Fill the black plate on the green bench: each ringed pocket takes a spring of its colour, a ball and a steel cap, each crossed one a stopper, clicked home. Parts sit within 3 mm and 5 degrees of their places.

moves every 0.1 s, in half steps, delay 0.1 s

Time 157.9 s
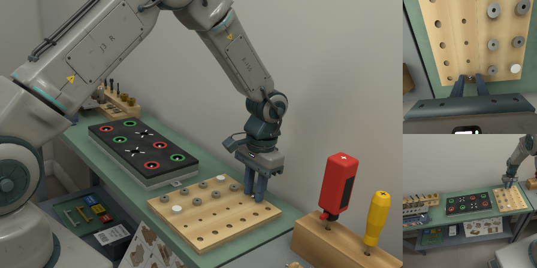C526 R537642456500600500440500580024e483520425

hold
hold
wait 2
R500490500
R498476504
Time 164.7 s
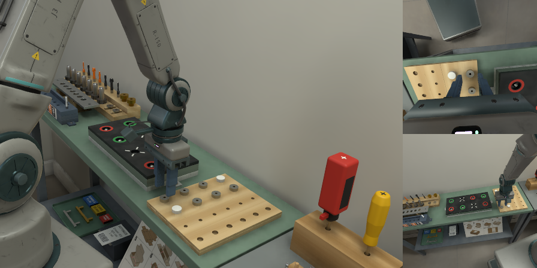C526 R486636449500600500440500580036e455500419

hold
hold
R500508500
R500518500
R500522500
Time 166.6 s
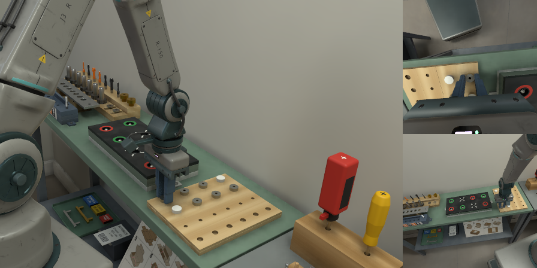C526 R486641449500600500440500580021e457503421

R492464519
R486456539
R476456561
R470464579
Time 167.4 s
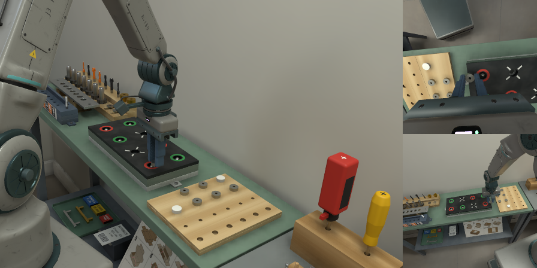C526 R477630473500600500440500580021e446503427

R491510524
R496508509
R499506503
hold
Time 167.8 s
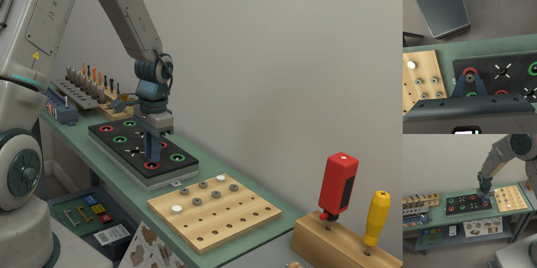C526 R475632478500600500440500580021e446504429

hold
hold
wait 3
R500506500500504500500
R500512500500510500500
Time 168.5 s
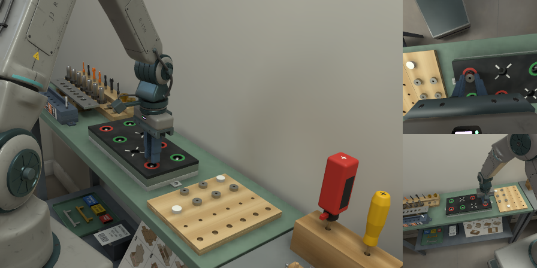C526 R475632478500600500441500581021e446505430

R500512500500516500500
R500510500500522500500
R500508500500528500500
R500506500500532500500
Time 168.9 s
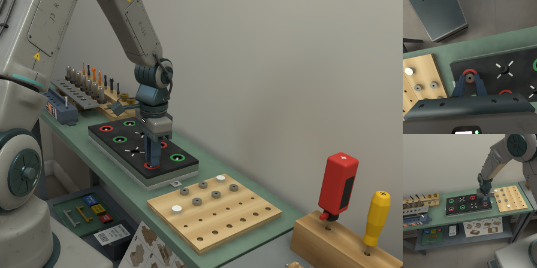C526 R475635478500600500453500588021e445506432

R500504500500534500500
R500504500500532500500
R500502500500520500500
hold
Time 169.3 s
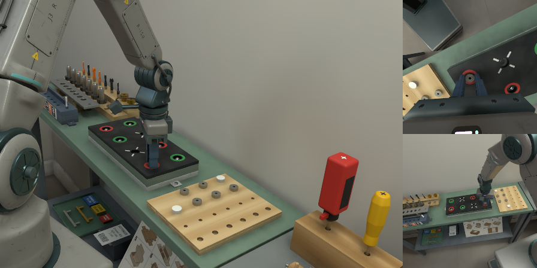C526 R475636478500600500475500597021e444507433

R500500500
hold
R500500500500500500510
R500500500500500500508
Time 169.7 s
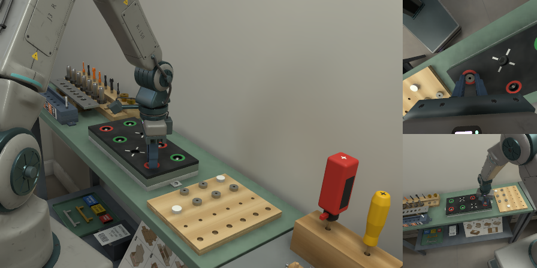C526 R475636478500600500476500597021e444507433

hold
hold
hold
hold
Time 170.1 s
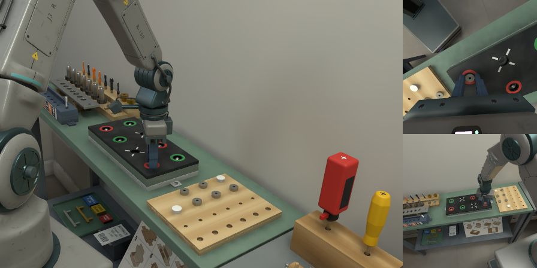C526 R475636478500600500476500597029e444507433

hold
hold
R500496500
R501492497500500500471
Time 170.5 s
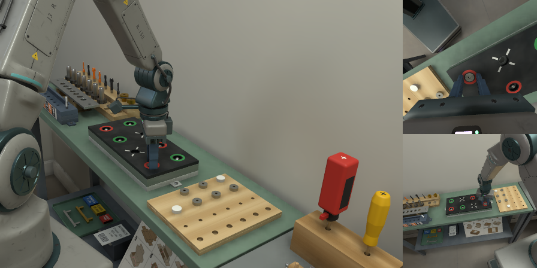C526 R475636478500600500476500597029e444507433

R501492497
hold
hold
hold
R500504500
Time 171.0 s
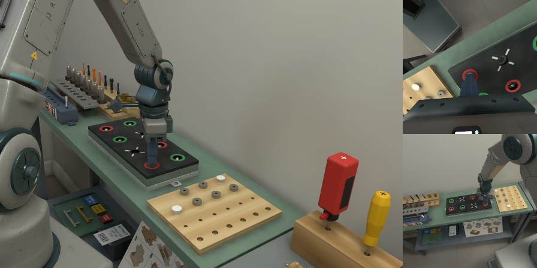C526 R475635477500600500476500597000e443506432

R501510502
R501516502
R500518500
R500524500
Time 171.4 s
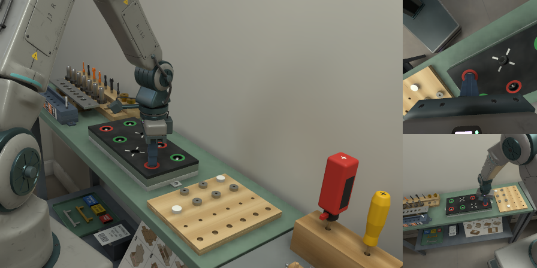C526 R476636478500600500476500597000e444507433

R500528500
hold
hold
R500518500
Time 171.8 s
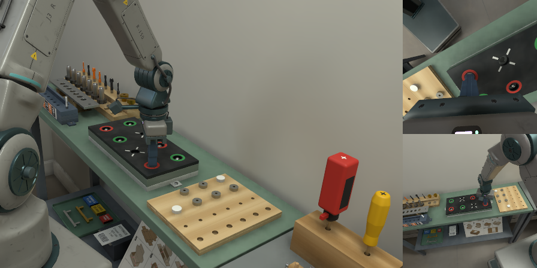C526 R476636478500600500476500597000e444507434

R500506500
R501490497500498500500
R506476491500496500536
R523470477500488500500
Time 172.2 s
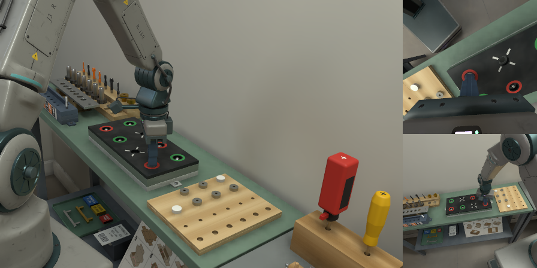C526 R476634477500600500475500597000e444506431

R541478464500480500500
R554488454500474500500
R557496447500470500500
R557502447500468500500
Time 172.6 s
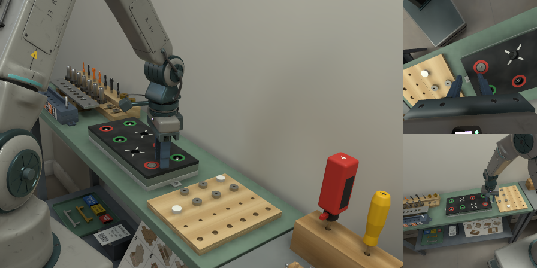C526 R485630469500600500460500592036e450502425

R554506451500472500500
R543512463500478500500
R530518472500484500500
R517522485500492500500
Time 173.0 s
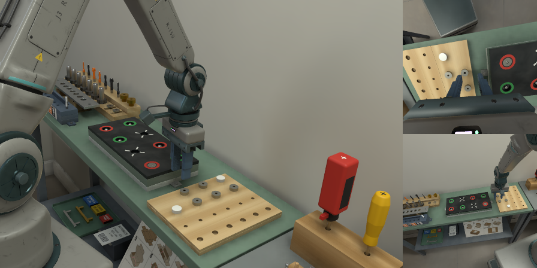C526 R495632459500600500443500582036e458503422

R508522493
R502514499
R498508501
R498504501500498500500
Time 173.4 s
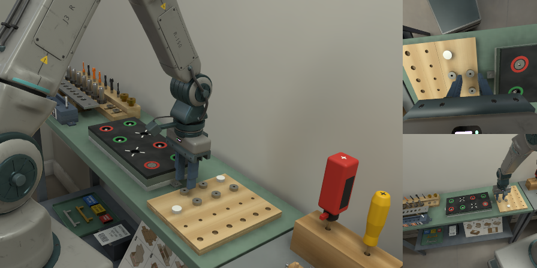C526 R497636458500600500441500581036e460504423

hold
hold
R500508500
R500516500
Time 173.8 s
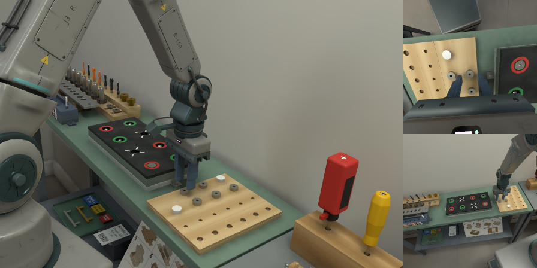C526 R497636458500600500440500580036e460505423

R500522500
R500520500
R502514499
R502508499
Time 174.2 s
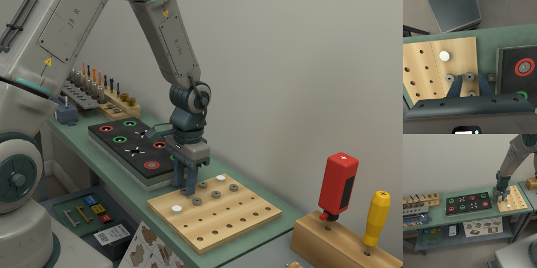C526 R497641458500600500440500580036e462507426

R500504500
hold
hold
R500500500500500500476
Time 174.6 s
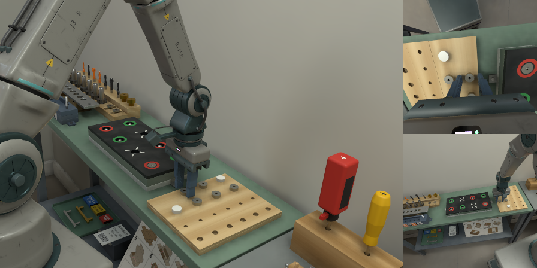C526 R497642458500600500440500580036e463507426

hold
hold
hold
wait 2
R500488500
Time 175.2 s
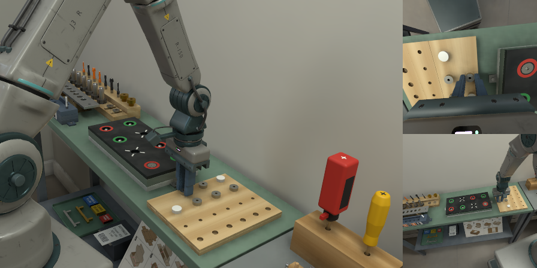C526 R497642458500600500440500580021e463507426

R497476502
R485462514
R472456531
R456456550
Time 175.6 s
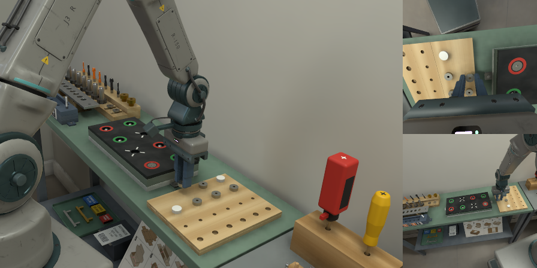C526 R494634461500600500440500580021e457504423

R443464565
R437480570
R437494570
R437500570e460516534
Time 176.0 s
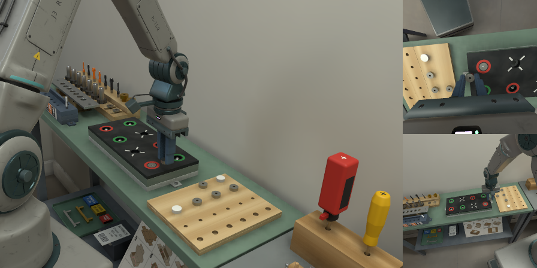C526 R481629476500600500440500580021e448504428

R437498570
R436500571
R437500570
R437500570
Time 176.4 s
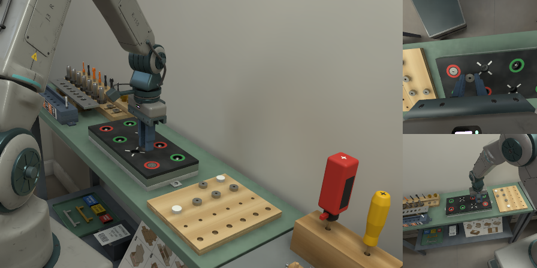C526 R467629492500600500440500580021e440508435

R437500570
R441500568
R445502564
R456506550
